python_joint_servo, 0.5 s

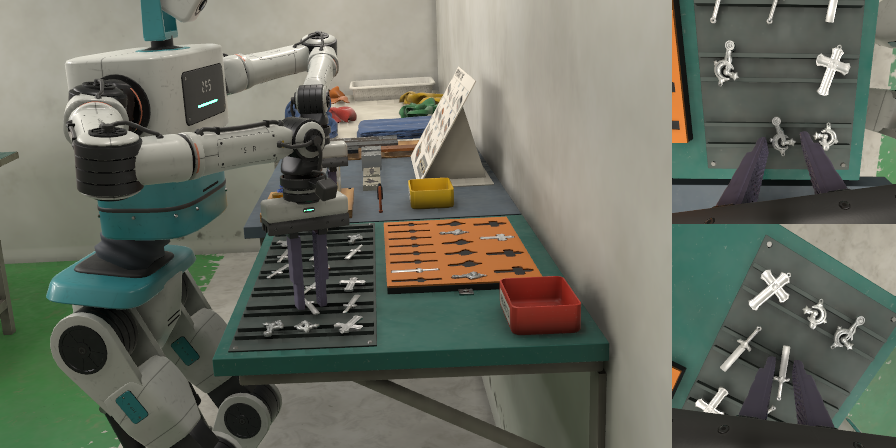R joints 78 63 -84 116 84 -89 -68, 401 -282 826, -1 0 -100, -86 -52 1, 24. L joints 102 52 -112 137 -94 76 13, 302 189 827, 0 0 -100, -94 -33 0, 46. Torso joints 301. Base. Camera 751 -1515 1291, -23 94 -26, 97 22 -6
right.servo_j([1.369, 1.100, -1.465, 2.023, 1.461, -1.549, -1.193])
right.gripper.move(0.024)
left.servo_j([1.780, 0.914, -1.962, 2.393, -1.647, 1.329, 0.233])
left.gripper.move(0.046)
torso.move(0.301)
base.move(0.000, 0.000, 0.000)

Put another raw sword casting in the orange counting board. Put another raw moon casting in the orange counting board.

right.servo_j([1.362, 1.100, -1.468, 2.023, 1.449, -1.538, -1.200])
right.gripper.move(0.000)
left.servo_j([1.771, 0.912, -1.967, 2.390, -1.660, 1.323, 0.235])
left.gripper.move(0.027)
